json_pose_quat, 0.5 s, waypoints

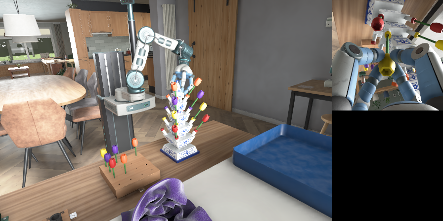R 521 134 1039, 39 -47 -79, 73 -37 57, 20, tips 0 -20 156, 19 0 157, 0 19 157, -21 0 156. Base. Camera 1374 -551 1306, -78 53 -32, 58 82 -5
{"arm": {"position": [0.521, 0.134, 1.039], "rotation": [0.316, 0.826, 0.462, 0.056], "gripper": 0.020, "thumb": [0.000, -0.020, 0.156], "index": [0.019, 0.000, 0.157], "middle": [0.000, 0.019, 0.157], "ring": [-0.021, 0.000, 0.156]}, "base": [0.000, 0.000, 0.000]}

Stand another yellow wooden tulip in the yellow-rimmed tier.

{"arm": {"position": [0.538, 0.119, 1.006], "rotation": [0.317, 0.826, 0.463, 0.051], "gripper": 0.005, "thumb": [0.000, -0.005, 0.148], "index": [-0.006, 0.000, 0.142], "middle": [0.000, -0.007, 0.142], "ring": [0.004, 0.000, 0.142]}}
